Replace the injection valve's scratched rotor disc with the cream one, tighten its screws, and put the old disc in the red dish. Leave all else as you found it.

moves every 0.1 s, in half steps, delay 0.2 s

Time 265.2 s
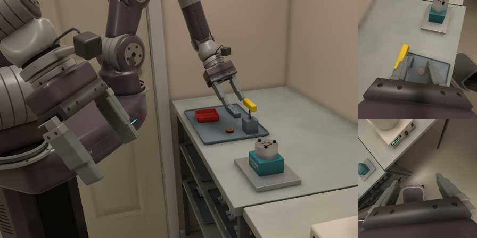C522 R474556359548587490467508406094e411466408 L538596515537577448409521465046e492492521

L483542510481426506500
L487530508486448505500
L494518505493470503500
L496508502499486502500
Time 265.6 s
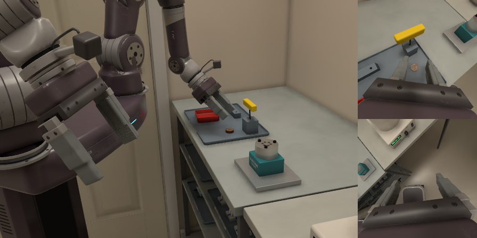C522 R474556359548587490467508406094e411466408 L534608518565569469455502411046e487500525

hold
hold
hold
hold
hold
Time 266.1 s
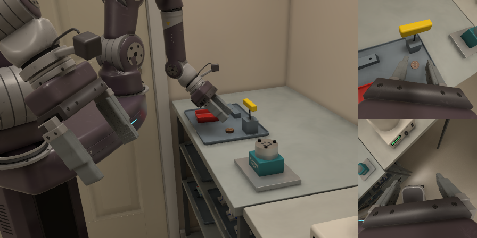C522 R474556359548587490467508406094e411466408 L533609519567570474464500407046e487501525

L503498500
hold
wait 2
L508518496500500500497
L516536494
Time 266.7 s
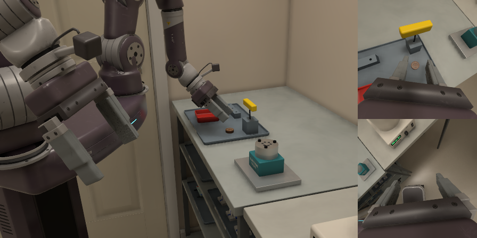C522 R474556359548587490467508406094e411466408 L533609519567570474464500407046e487501525

L514540495
L505538496
L501526498
L498512499
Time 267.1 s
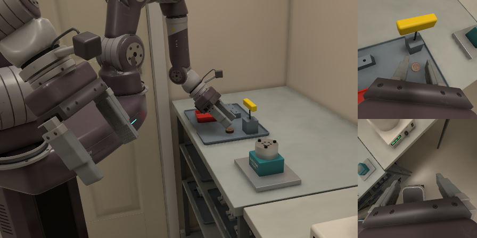C522 R474556359548587490467508406094e411466408 L536616518567570474463500407043e490507526

L498504499
hold
hold
L498498499500500500475
